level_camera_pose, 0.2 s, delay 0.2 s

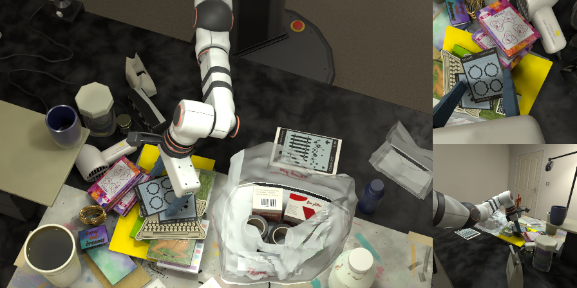R -138 1405 650, -40 91 -15, -35 0 94, 87. Camera 1469, -1 89 46, 100 1 0
R466851413460591485465500594087

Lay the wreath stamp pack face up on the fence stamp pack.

R466851412461591485465500594073
